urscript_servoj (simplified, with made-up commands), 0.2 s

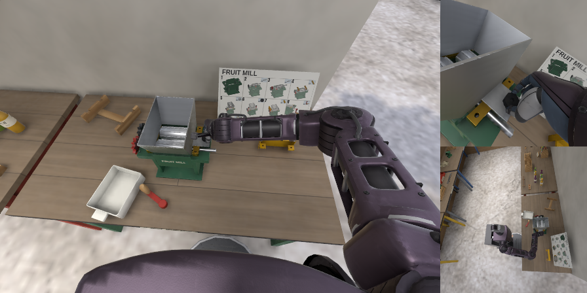R joints 72 17 -106 94 31 -53 97, 500 87 188, -5 25 -97, 98 18 0, 10, tips 9 26 103, 14 60 104, 5 37 53, -9 34 48, -18 35 43. Torso joints 838. Base. Head 4 58. Camera 119 5 745, 53 4 -85, 8 -100 0
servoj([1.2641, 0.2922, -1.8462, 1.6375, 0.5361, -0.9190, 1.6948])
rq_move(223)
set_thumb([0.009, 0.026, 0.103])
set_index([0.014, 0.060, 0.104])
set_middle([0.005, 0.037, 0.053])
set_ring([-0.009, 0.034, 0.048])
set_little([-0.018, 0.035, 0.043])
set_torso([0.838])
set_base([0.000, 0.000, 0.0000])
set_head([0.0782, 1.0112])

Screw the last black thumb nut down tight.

servoj([1.2222, 0.2603, -1.7979, 1.6442, 0.4845, -1.0924, 1.8402])
rq_move(255)
set_thumb([0.023, 0.070, 0.072])
set_index([0.025, 0.011, 0.069])
set_ring([-0.009, 0.035, 0.048])
set_base([0.000, 0.000, 0.0006])
